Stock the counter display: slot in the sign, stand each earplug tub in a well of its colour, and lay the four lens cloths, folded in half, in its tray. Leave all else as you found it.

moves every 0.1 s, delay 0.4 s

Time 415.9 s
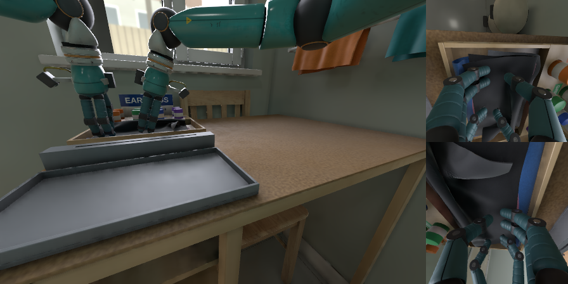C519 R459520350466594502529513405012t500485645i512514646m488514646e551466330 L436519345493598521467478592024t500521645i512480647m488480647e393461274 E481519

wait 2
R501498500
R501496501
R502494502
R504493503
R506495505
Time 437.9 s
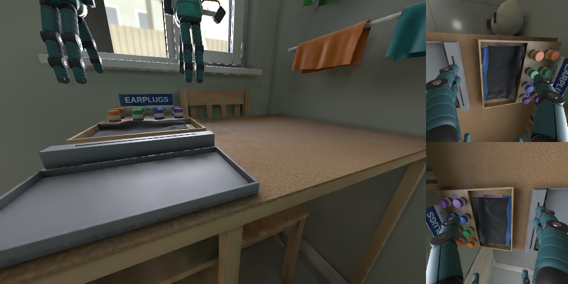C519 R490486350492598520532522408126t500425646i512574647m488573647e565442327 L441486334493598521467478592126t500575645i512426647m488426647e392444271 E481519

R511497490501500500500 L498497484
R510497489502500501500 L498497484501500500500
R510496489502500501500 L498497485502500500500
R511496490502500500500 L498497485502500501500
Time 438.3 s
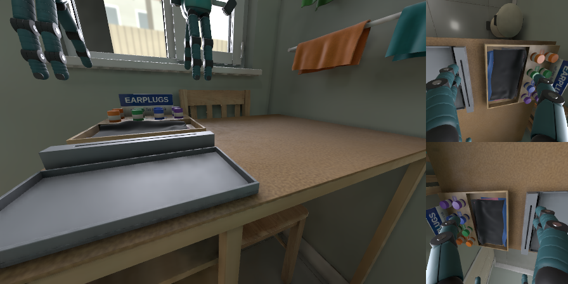C519 R494484346491597524532525409126t500425646i512574647m488573647e571441326 L439484327491597524468475591126t500575645i512426647m488426647e388443266 E481519

R511497490502500500500 L498496485501500501500
R510497490501500501500 L498496485501500501500
R510496489501500501500 L498497484502500501500
R511496489502500501500 L498497484
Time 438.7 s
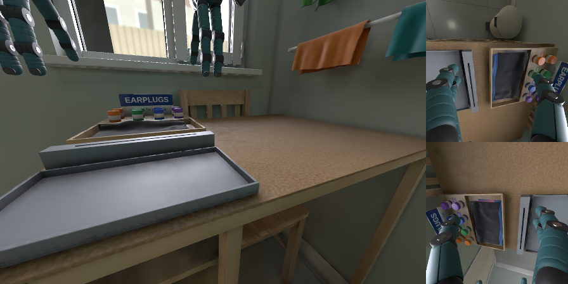C519 R499483341490596527532528410126t500425646i512574647m488573647e577440324 L438483320491596527468471590126t500575645i512426647m488426647e384443261 E481519

R511497490 L498497485501500500500
R510497490502500500500 L498497485502500501500
R510496490502500500500 L498497485502500501500
R511496489501500501500 L498496485
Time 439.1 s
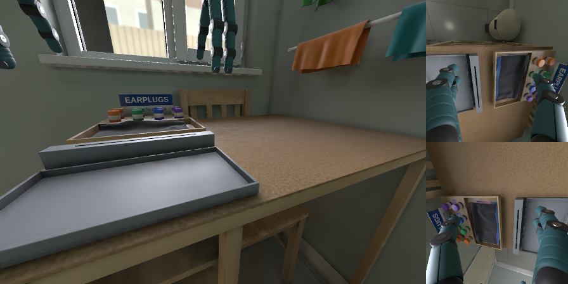C519 R503481336489595529532531410126t500425646i512574647m488573647e582439322 L437481313489595530468468589126t500575645i512426647m488426647e381441257 E481519

R511497490501500501500 L498497485501500500500e495494487
R510498491502500500500 L498497486502500501500
R508498492 L498497488
R506498493501500500500 L499498490501500500500
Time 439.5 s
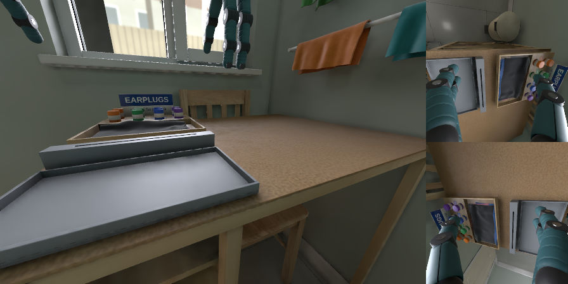C519 R508479331488594532531534411126t500425646i512574647m488573647e586438320 L436480307488594532469466588126t500575645i512426647m488426647e379440252 E481519

R505498495 L499499493
R504498497 L499499495
R502499498500500500500
hold
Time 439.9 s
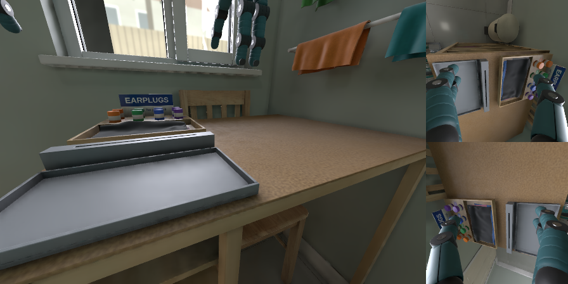C519 R512479327488593534531536412126t500425646i512574647m488573647e591437318 L435479301488593535469463588126t500575645i512426647m488426647e377439247 E481519

hold
hold
hold
hold
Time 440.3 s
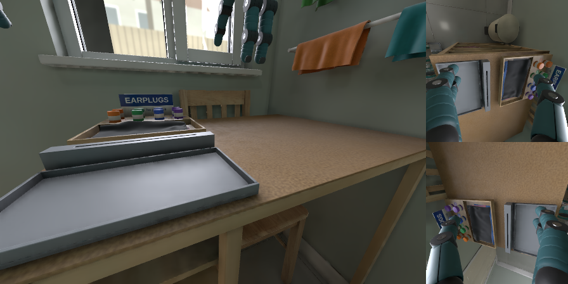C519 R513478326488593535531537412126t500425646i512574647m488573647e592437317 L435478299488593535469463587126t500575645i512426647m488426647e376438245 E481519

hold
hold
hold
hold
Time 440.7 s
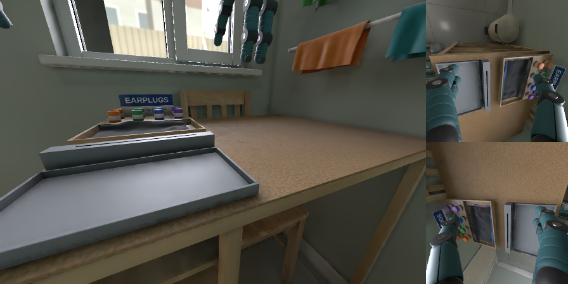C519 R513478326488593535531537412126t500425646i512574647m488573647e592437317 L435478299488593535469463588126t500575645i512426647m488426647e376438245 E481519

hold
hold
hold
hold
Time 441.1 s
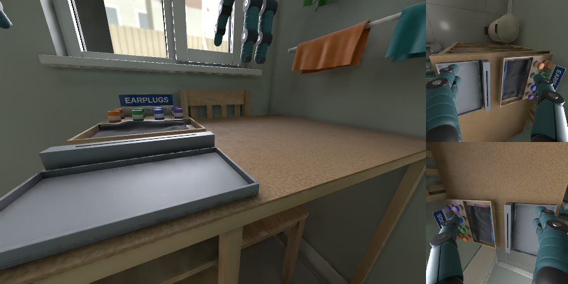C519 R513478326488593535531537412126t500425646i512574647m488573647e592437317 L435478299488593535469463588126t500575645i512426647m488426647e376438245 E481519

done
